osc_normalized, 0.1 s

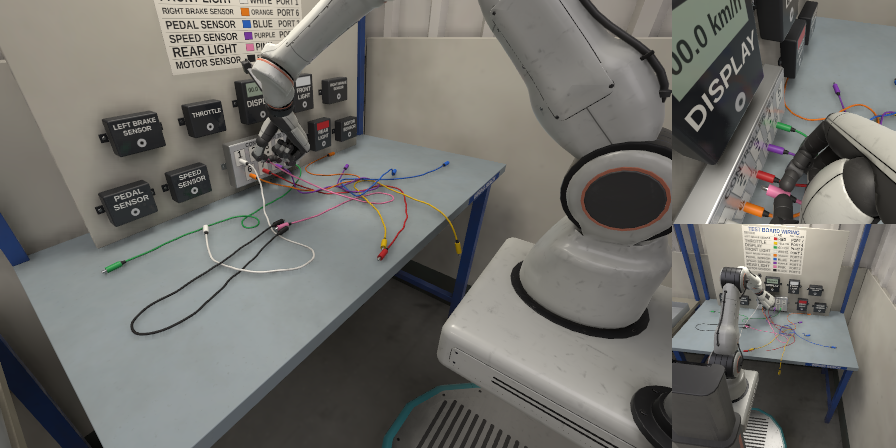R 813 -29 97, 48 32 -82, 1 -93 -36, 0, tips 24 53 154, 26 79 157, 9 65 89, -15 61 79, -31 59 72. Base. Camera 85 503 422, 57 -64 -52, -76 -65 -2

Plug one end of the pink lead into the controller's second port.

[0.000, 0.000, 0.000, 0.000, 0.000, 0.000, 0.99, 0.001, -0.025, 0.013, -0.001, 0.031, 0.018, 0.000, 0.000, 0.000, 0.001, 0.005, -0.012, 0.000, 0.000, 0.000, 0.000, 0.000, 0.000]
